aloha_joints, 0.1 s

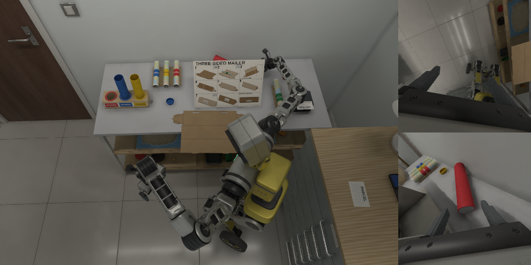R joints 116 106 -122 59 -40 52 -61, 359 -709 81, 82 8 -57, -2 -98 -17, 74. L joints -1 132 29 93 136 -107 23, 328 347 379, 0 0 -100, 0 -100 0, 110. Torso joints 290. Base. Camera -27 580 1508, 25 -42 -87, -86 -51 0
[-0.025, 2.301, 0.504, 1.631, 2.372, -1.873, 0.393, 1.00, 2.033, 1.842, -2.129, 1.036, -0.696, 0.908, -1.057, 0.67, 0.290, 0.000, 0.000, 0.000]

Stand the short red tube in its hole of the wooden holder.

[-0.025, 2.301, 0.504, 1.630, 2.372, -1.872, 0.393, 1.00, 2.040, 1.837, -2.150, 1.032, -0.682, 0.901, -1.067, 0.67, 0.290, 0.000, 0.000, 0.000]
